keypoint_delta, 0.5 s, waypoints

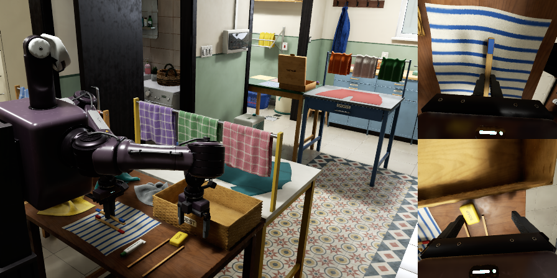R -33 756 1146, 0 100 0, 75 0 -67, 110. L -362 787 1265, 0 100 0, -60 0 -80, 12. Base. Camera 839, 1 34 94, 100 -3 0

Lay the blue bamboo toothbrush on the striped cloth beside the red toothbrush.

R500499500 L493521467504500504498500497 B500500500
